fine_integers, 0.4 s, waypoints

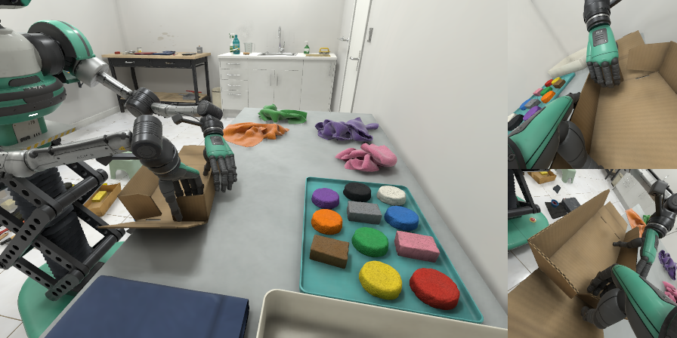R 607 -157 849, 18 -16 -97, -18 97 -19, 28, tips 15 23 125, 21 66 126, 4 67 125, -13 68 121, -27 68 109. L 625 -1 839, -4 -26 -96, -60 78 -19, 96, tips 15 27 114, 21 -119 115, 4 -120 117, -12 -121 113, -28 -116 93. Base. Camera 878 -609 1228, -18 86 -47, 98 21 0
60722,-15651,84932,-2888,29464,-2670,2777,1539,2347,12455,2064,6591,12564,447,6658,12518,-1267,6794,12130,-2701,6832,10918,62546,-102,83881,9348,-28527,3587,9600,1481,2704,11403,2134,-11940,11524,415,-11987,11685,-1232,-12064,11311,-2805,-11606,9327,0,0,0

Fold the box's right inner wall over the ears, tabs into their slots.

60928,-15613,84695,-2925,29482,-2446,1217,1545,3137,12459,2064,5619,12570,448,5845,12522,-1267,6140,12132,-2799,6016,10920,62471,-159,82817,9098,-28642,4106,9600,757,1898,11805,2216,-11886,11556,419,-12000,11681,-1235,-12077,11305,-2833,-11758,9266,8,5,-1
